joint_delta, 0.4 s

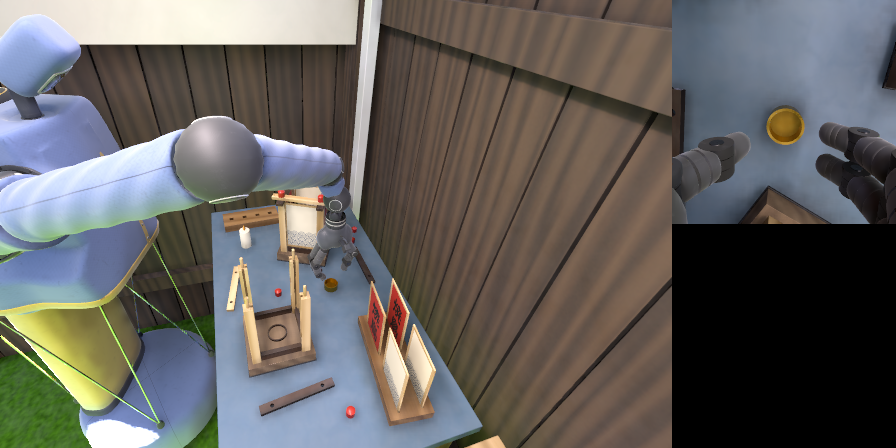R joints 115 14 -123 99 -61 20 -30, 767 1 869, -1 -1 -100, -92 -39 1, 58, tips 0 -41 177, 15 40 178, -15 40 178. Torso joints 592. Base. Camera 735 -776 1626, 4 80 -60, 100 -1 5

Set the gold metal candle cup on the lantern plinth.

R482501494502512476504501t500499500i500500500m500500500 B500500500
